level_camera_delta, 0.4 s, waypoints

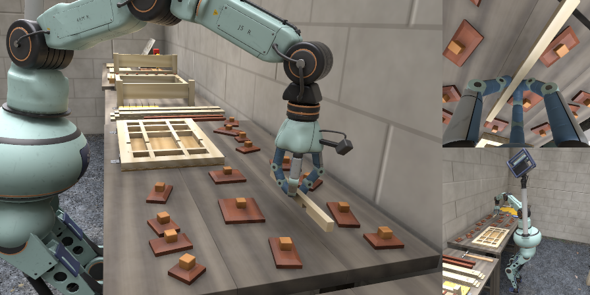R 158 309 674, 0 100 0, -96 0 -29, 7, tips 0 -17 145, 5 7 142, -6 7 142. Base. Camera 388, 1 32 95, 100 -4 0

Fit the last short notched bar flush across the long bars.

R411499625497451499496t500521488i484486486m517486487 B500500500
